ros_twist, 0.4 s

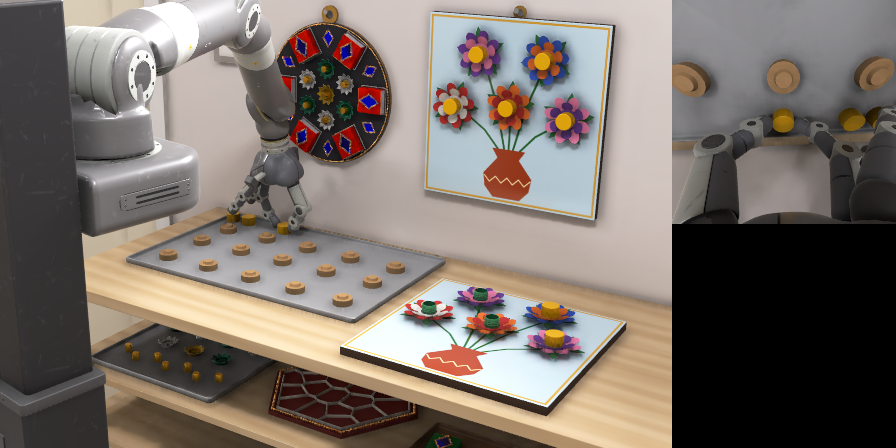R 735 365 834, 19 7 -98, -12 99 5, 28, tips 0 -28 176, 30 121 160, 0 24 178, -30 120 161. Base. Camera -680 -1134 1527, 69 65 -32, 69 -72 1

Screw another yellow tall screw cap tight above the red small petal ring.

twist: {linear: {x: -0.003, y: -0.013, z: 0.081}, angular: {x: 0.00, y: 0.01, z: -0.01}}
gripper: {position: 0.012}
thumb: {thumb_x: 0.000, thumb_y: 0.003, thumb_z: -0.001}
index: {index_x: 0.000, index_y: -0.016, index_z: 0.012}
middle: {middle_x: 0.000, middle_y: -0.003, middle_z: 0.000}
ring: {ring_x: 0.000, ring_y: -0.007, ring_z: 0.005}
cmd_vel: {linear: {x: 0.000, y: 0.000}, angular: {z: 0.000}}
